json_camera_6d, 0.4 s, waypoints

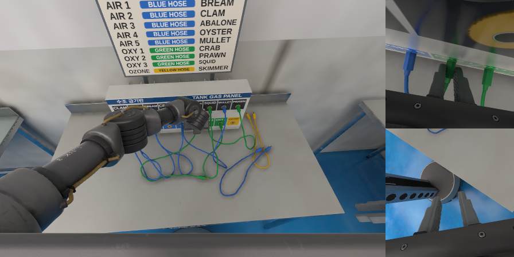R 490 243 508, -53 41 74, 60 -44 67, 30. L 14 -6 890, -3 15 99, 100 -6 4, 15. Base. Head 0 54. Camera 789, 0 -58 -81
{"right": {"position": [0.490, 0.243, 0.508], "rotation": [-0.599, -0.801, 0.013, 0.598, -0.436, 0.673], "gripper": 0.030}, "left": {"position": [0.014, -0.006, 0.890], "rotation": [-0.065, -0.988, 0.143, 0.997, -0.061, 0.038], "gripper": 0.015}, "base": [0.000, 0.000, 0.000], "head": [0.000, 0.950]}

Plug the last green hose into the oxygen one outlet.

{"right": {"position": [0.491, 0.243, 0.508], "rotation": [-0.596, -0.803, 0.015, 0.602, -0.435, 0.670], "gripper": 0.030}, "left": {"position": [0.014, -0.005, 0.889], "rotation": [-0.066, -0.986, 0.151, 0.997, -0.061, 0.036], "gripper": 0.030}, "base": [0.000, 0.000, 0.000], "head": [-0.017, 0.964]}
